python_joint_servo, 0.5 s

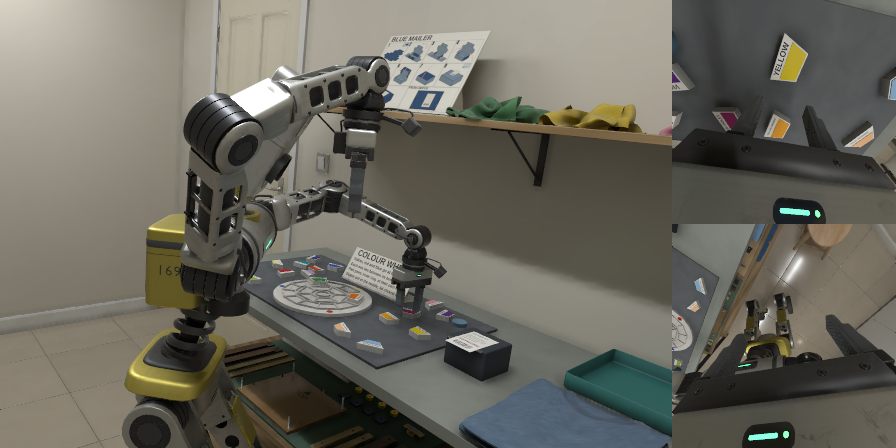R joints -8 144 54 96 -28 108 -132, 283 -190 450, 0 0 -100, 0 -100 0, 110. L joints 107 56 -119 92 -81 76 -21, 471 332 73, -1 1 -100, -79 -61 0, 56. Torso joints 384. Base. Camera 268 -1121 598, -1 98 -20, 100 3 9
right.servo_j([-0.136, 2.517, 0.936, 1.668, -0.496, 1.880, -2.305])
right.gripper.move(0.110)
left.servo_j([1.866, 0.986, -2.071, 1.598, -1.412, 1.327, -0.358])
left.gripper.move(0.056)
torso.move(0.384)
base.move(0.000, 0.000, 0.000)

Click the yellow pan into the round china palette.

right.servo_j([-0.136, 2.517, 0.936, 1.669, -0.495, 1.879, -2.305])
left.servo_j([1.772, 0.825, -2.038, 1.463, -1.398, 1.274, -0.469])
